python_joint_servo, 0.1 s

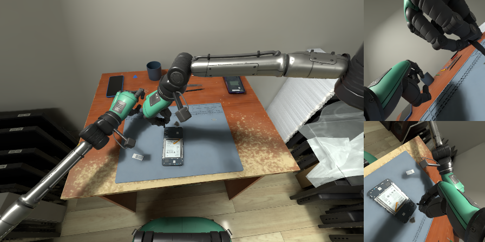R joints 99 22 -102 97 91 -51 -28, 457 66 845, 20 -18 -96, -14 97 -21, 0, tips 16 37 125, 21 49 123, 4 52 123, -9 33 67, -19 34 62. L joints 9 39 -22 106 -19 -4 46, 574 161 824, 74 -24 -63, -53 37 -76, 11, tips 17 -29 106, 18 -65 108, 7 -44 74, -10 -40 66, -21 -39 60. Torso joints 217. Base. Head 0 44. Camera 148 0 1258, 60 0 -80, 0 -100 0
right.servo_j([1.728, 0.376, -1.785, 1.690, 1.588, -0.893, -0.490])
right.gripper.move(0.000)
right.move_thumb(0.016, 0.037, 0.125)
right.move_index(0.021, 0.049, 0.123)
right.move_middle(0.004, 0.052, 0.123)
right.move_ring(-0.009, 0.033, 0.067)
right.move_little(-0.019, 0.034, 0.062)
left.servo_j([0.157, 0.677, -0.390, 1.854, -0.323, -0.061, 0.799])
left.gripper.move(0.011)
left.move_thumb(0.017, -0.029, 0.106)
left.move_index(0.018, -0.065, 0.108)
left.move_middle(0.007, -0.044, 0.074)
left.move_ring(-0.010, -0.040, 0.066)
left.move_little(-0.021, -0.039, 0.060)
torso.move(0.217)
base.move(0.000, 0.000, 0.000)
head.move(0.003, 0.766)

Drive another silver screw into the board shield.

right.servo_j([1.748, 0.374, -1.808, 1.723, 1.489, -0.877, -0.254])
right.move_thumb(0.015, 0.041, 0.123)
right.move_index(0.021, 0.047, 0.122)
right.move_middle(0.004, 0.050, 0.122)
right.move_ring(-0.009, 0.032, 0.068)
right.move_little(-0.019, 0.033, 0.063)
left.move_thumb(0.017, -0.028, 0.106)
head.move(0.004, 0.766)
